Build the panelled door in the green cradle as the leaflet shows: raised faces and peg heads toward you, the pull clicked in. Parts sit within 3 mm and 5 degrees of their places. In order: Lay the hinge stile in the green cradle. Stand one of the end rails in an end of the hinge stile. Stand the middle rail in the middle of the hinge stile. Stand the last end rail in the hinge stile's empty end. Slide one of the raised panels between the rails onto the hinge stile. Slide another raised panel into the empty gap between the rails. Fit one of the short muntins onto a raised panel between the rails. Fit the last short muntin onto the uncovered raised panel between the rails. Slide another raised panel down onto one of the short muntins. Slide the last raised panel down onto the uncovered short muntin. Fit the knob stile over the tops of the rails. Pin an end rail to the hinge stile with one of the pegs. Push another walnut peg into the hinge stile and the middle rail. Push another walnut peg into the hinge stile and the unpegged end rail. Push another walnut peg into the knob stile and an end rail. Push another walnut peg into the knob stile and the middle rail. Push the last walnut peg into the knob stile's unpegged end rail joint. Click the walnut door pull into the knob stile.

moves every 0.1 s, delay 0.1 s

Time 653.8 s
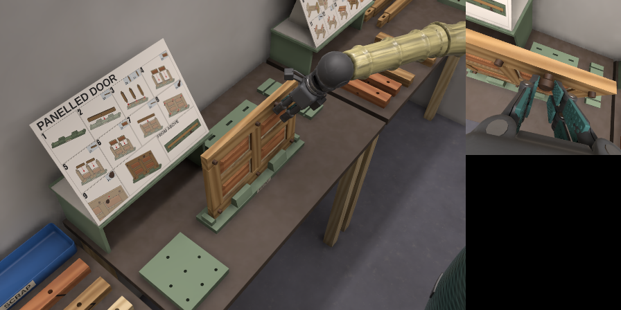C549 R536736494458585531560501580026e672696523

R504500497501500502500
R504500496501500502500
R504500496502500502500
R504500495
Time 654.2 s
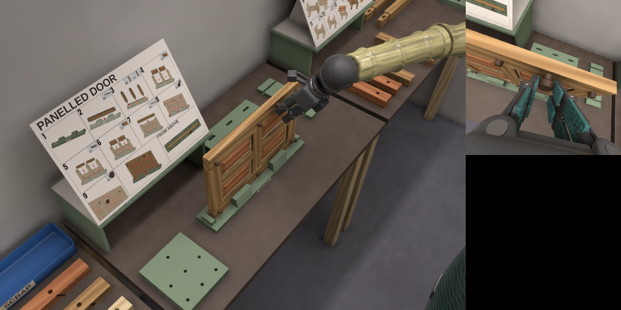C549 R538736493456584532560501580026e673696523

R504500495502500502500
R504500496502500502500
R504501496502500502500
R504500496501500502500
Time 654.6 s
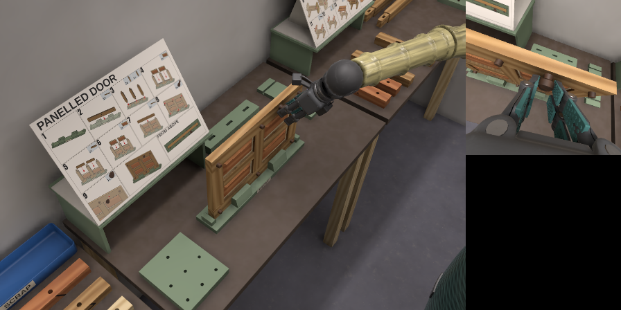C549 R540736491454582534560500580026e675697523

R505500496501500502500
R504500496
R501499498
R497499501500500499500
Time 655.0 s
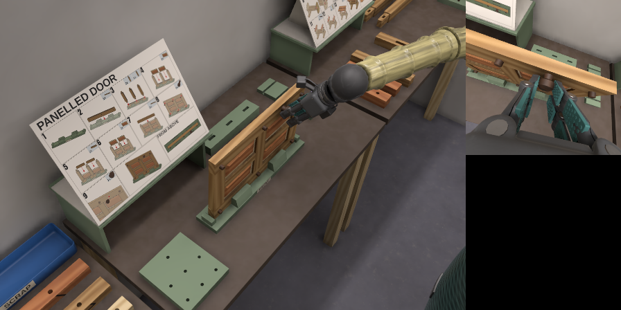C549 R541737490452580535560501580026e677697523

R496498502499500498500
R496498503498500498500
R496498503498500498500
R497499502
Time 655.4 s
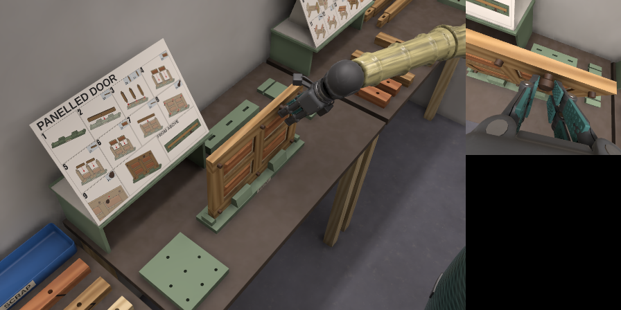C549 R539736491454583533560501580026e675696523

hold
hold
R500499499
hold
R500499499500500500534
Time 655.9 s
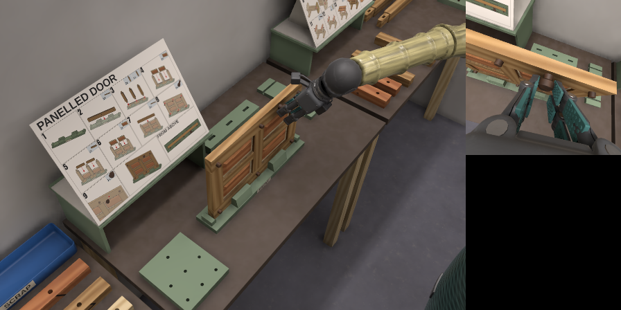C549 R539736492455583533560501580026e675696523

R500499499
hold
hold
hold
